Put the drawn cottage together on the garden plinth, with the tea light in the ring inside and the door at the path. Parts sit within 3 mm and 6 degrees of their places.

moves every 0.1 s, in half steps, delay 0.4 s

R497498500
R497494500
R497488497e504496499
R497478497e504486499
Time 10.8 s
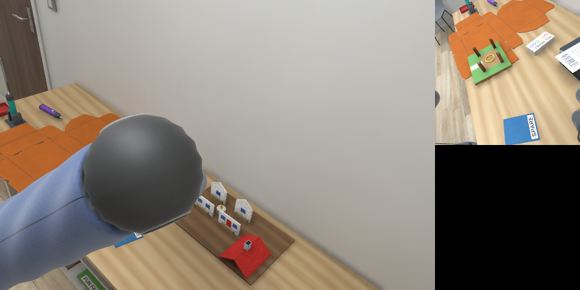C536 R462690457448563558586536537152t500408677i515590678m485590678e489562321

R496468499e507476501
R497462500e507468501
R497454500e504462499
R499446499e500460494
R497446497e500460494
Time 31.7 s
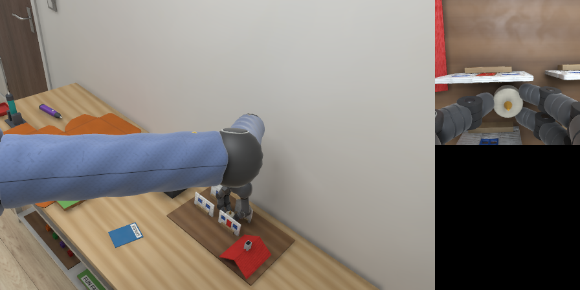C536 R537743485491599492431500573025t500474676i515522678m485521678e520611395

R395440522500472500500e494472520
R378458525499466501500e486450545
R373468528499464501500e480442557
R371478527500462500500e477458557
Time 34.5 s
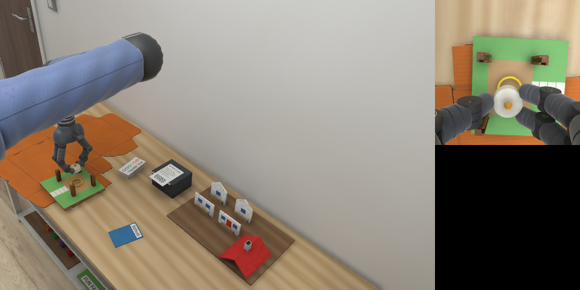C536 R388729515506600492433498426025t500474676i515522678m485521678e462593465

R499520496
R497542494500498503500
R496550493499498504500
R499544496499498504500
R497534497
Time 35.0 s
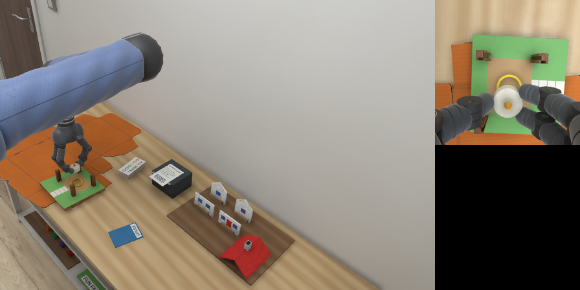C536 R387729515506600493433498426025t500474676i515522678m485521678e462594465

R497524497
R497516497
R499514499
R497512500
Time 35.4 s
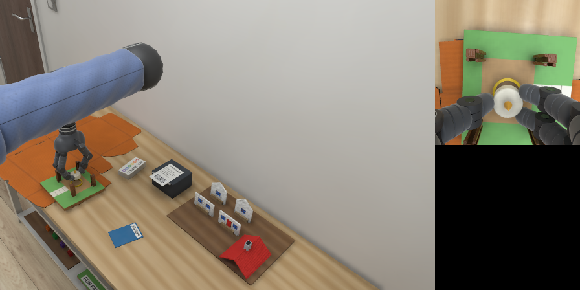C536 R387739515503600491434496425025t500474676i515522678m485521678e462602464

R497510500t500505498i500496499m500496498
R496506499t500502500i500499500m500499500
Rt500499500i500501500m500501500
Rt500498500i500502500m500502500
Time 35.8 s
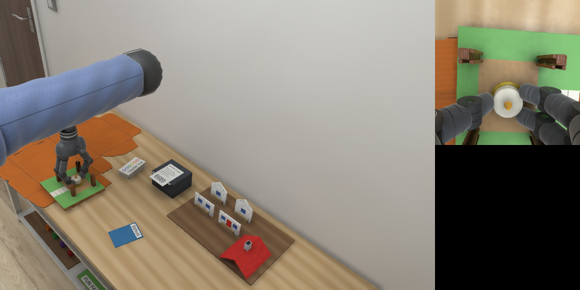C536 R387743514503600492434496425025t500474676i515522678m485521678e461604464

Rt500497500i500504500m500504501
Rt500496500i500505500m500506501
Rt500492500i500509500m500514501
Rt500495500m500517502
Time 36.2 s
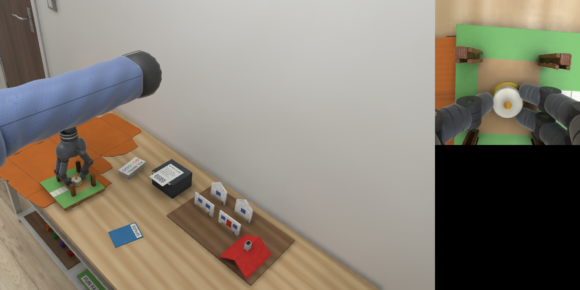C536 R387744514503600492434496425026t500473677i515522678m485520677e461605464

Rt500498500m500517502
Rm500505500
Rm500498500
hold
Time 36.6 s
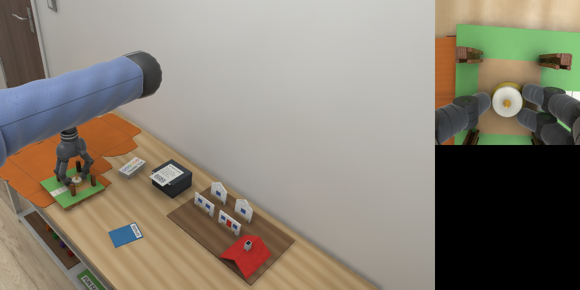C536 R387745515503600492434495425040t500466677i515529678m485527677e461605464

Rm500497500
hold
hold
R499468499e501480501
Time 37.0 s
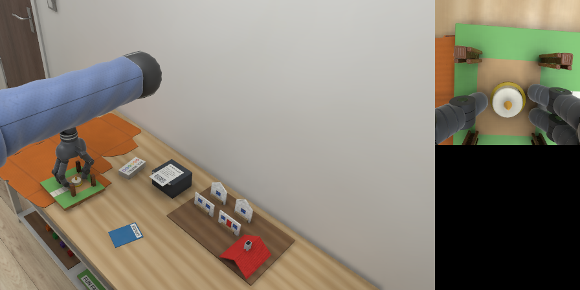C536 R387745514503600492434496425047t500465677i515533678m485536678e461605464

R503438497t500504500i500496500m500496500e511460497
R525414494499500499500t500512500i500488500m500488500e527442487
R554410489494500497500t500512500m500488500
R585420489493500496500t500502500i500499500m500498500
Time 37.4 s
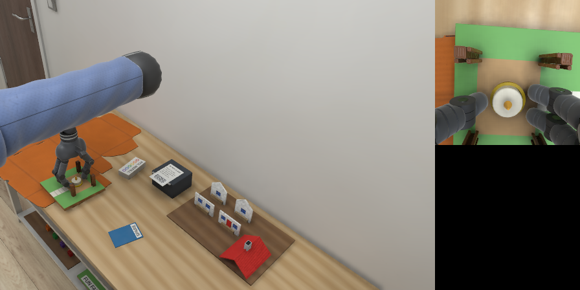C536 R387745514503600492434496425045t500466677i515533678m485534678e461605464

R605442483493500496500t500505499i500496499m500495499
R617460482490502496500t500501500i500499500m500499500e548452463
R622470480489500494500t500505499i500495499m500495499e531434472
R620478482490500493500t500506498i500495499m500495499e527446473
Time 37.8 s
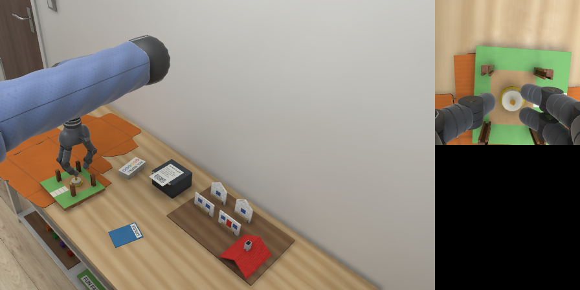C536 R395727513504599490434495425025t500476677i515523678m485524678e466593462

R620484482492500492500t500501500i500501500m500499500
R622488480492500492500t500502500i500499500m500498500
R624492480492500492500t500497502i500501501m500501501
R622498480492500492500t500498501e523492477
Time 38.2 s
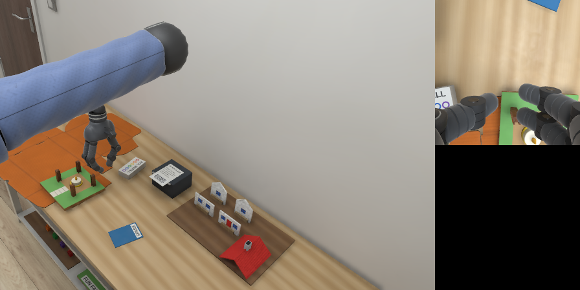C536 R421720510507598484434493425021t500478676i515521677m485521678e477582454

R622500480492500489500e517494483
R620500482492500489500e516498484
R622502480493500490500
R622508480494498489500
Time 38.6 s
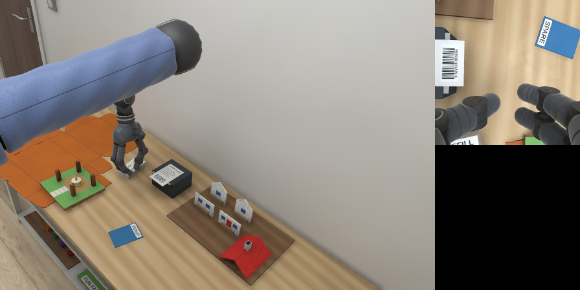C536 R447718506512597478433492426018t500480676i515521678m485520678e485577446

R622510480494498489500
R620512479496500490500e513516490
R619514480496500490500e511520492
R605514483497498492500e516530487
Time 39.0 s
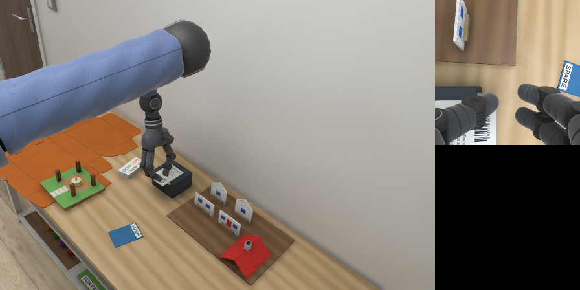C536 R477720502519594472433492426020t500478677i515521678m485520678e491576440

R585516486499498493500
R557514489
R530510493
R510502496500500497500
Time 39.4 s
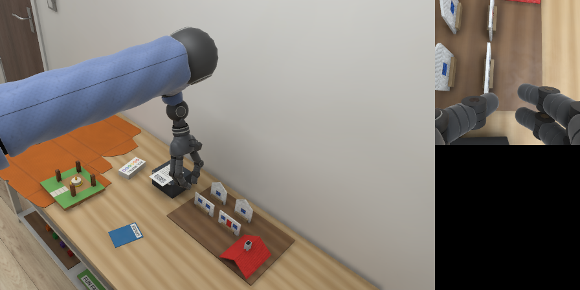C536 R500723498524592469433493426020t500478677i515521678m485520678e494577437

R501498499
hold
hold
R500520497t500502500i500497500m500498500
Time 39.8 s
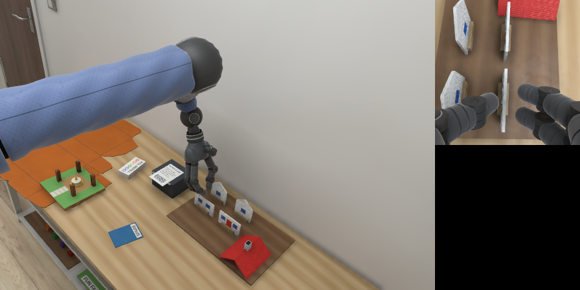C536 R511726497526591469433494426020t500478677i515521678m485520678e497581435

R501542496t500503499i500498499m500497499
R500552494t500502500i500498500m500498500
R499544499501502499500t500502499m500498499
R497538497t500502500i500498500m500497500
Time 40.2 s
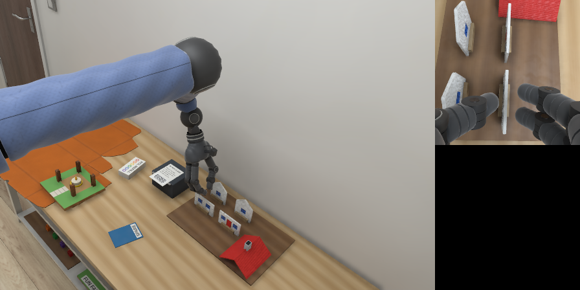C536 R512726497526591469433494426020t500478677i515521678m485520678e497582435

R496530499t500504500i500496500m500496500
R497516497i500496500
Rt500504500i500496500m500496500
R499496499t500504500i500496500m500496500
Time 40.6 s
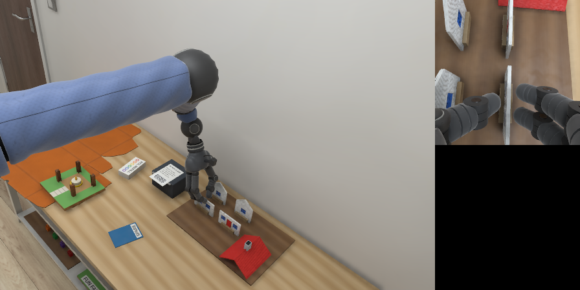C536 R512737496526591468432494427015t500481676i515519678m485518678e495589437

R497496500t500504500i500496500m500496500
Rt500504500i500496500m500496500
Rt500499500i500495500m500495500
Rt500501499i500499499m500499499
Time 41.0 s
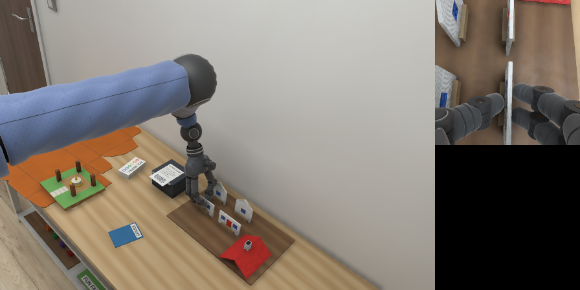C536 R512741496526591469432495427005t500486676i515514678m485513678e495592437

Rt500504498i500497498m500497498
Rt500509497i500497498m500496498
Rt500508497
Ri500496498m500495498
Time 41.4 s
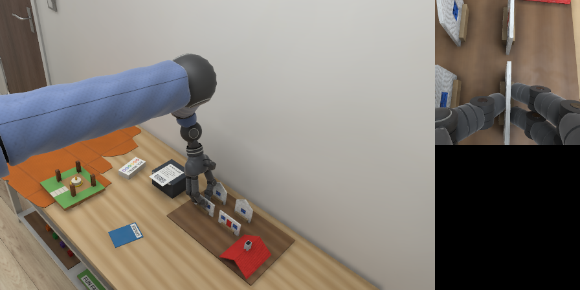C536 R512741496526591469432495427002t500486677i515511678m485511678e495592437

Ri500495498
R497480500
R497456500
R489426500e503454494
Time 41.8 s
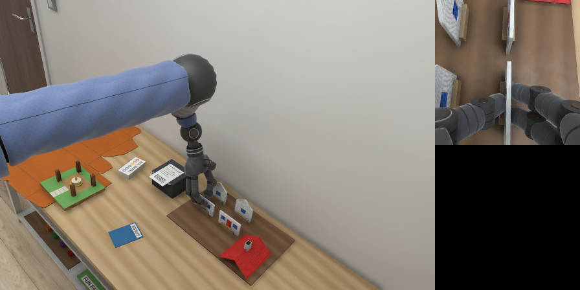C536 R512741496526591469432495427000t500488676i515511678m485511678e495592437

R476400501
R452388508
R425396515499500501500
R401418520499500501500
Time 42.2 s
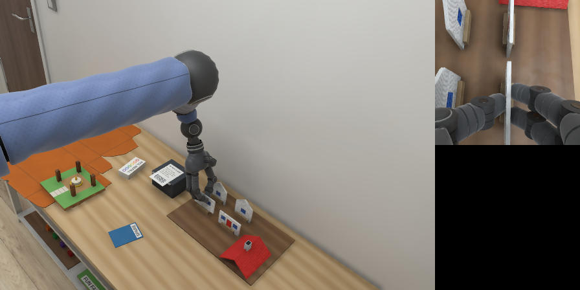C536 R512733496527591469432495427000t500488676i515511677m485511678e496586436

R385438527e460468540
R374458529e439462558
R368474529e432468562
R370486528e438492556
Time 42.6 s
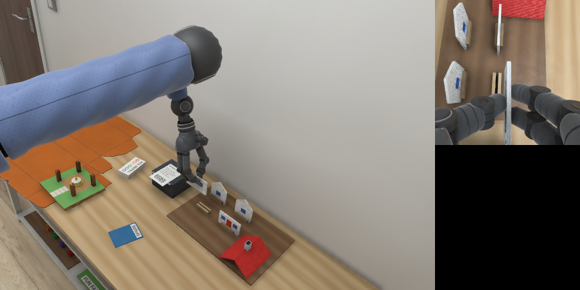C536 R498712499527592470432495426000t500488676i515511677m485511678e495573435

R371494527501502501500e433496558
R371502527e422488561
R371506527e418498562
R370510528
